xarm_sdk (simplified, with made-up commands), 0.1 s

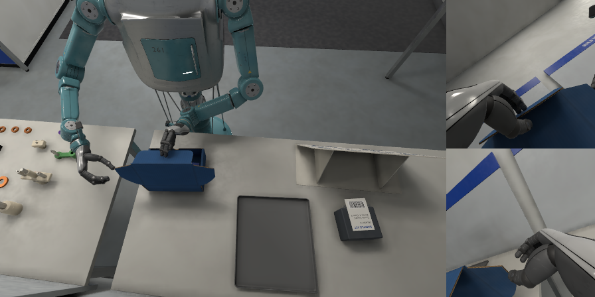R 548 -215 1013, 24 91 -33, 97 -25 4, 27, tips 15 26 124, 21 68 125, 4 68 125. L 481 -8 1031, 95 -23 -20, -21 0 -98, 22, tips 15 -29 124, 21 -64 125, 5 -69 126. Base. Camera 834 243 1791, -44 -5 -90, -2 100 -5
right.set_servo_cartesian([548.2, -214.9, 1013.1, 174.0, -70.4, 81.4])
right.set_gripper_position(239)
right.move_thumb(14.8, 25.9, 124.3)
right.move_index(21.2, 67.7, 125.5)
right.move_middle(4.3, 68.1, 125.0)
left.set_servo_cartesian([481.0, -8.4, 1030.8, -101.7, -3.0, -103.2])
left.set_gripper_position(197)
left.move_thumb(15.4, -29.2, 124.1)
left.move_index(21.2, -64.4, 125.0)
left.move_middle(4.9, -68.7, 126.2)
base.move(0.0, 0.0, 0.0)

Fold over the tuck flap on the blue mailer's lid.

right.set_servo_cartesian([548.6, -215.0, 1012.8, 173.9, -70.4, 81.4])
right.set_gripper_position(235)
right.move_thumb(14.7, 26.2, 124.4)
right.move_index(21.1, 67.4, 125.7)
right.move_middle(4.3, 68.4, 125.0)
left.set_servo_cartesian([486.0, -7.6, 1016.0, -100.8, -2.6, -103.2])
left.set_gripper_position(324)
left.move_thumb(15.4, -23.2, 124.2)
left.move_index(21.2, -76.4, 123.0)
left.move_middle(3.4, -72.7, 123.8)
base.move(0.0, 0.1, 0.0)
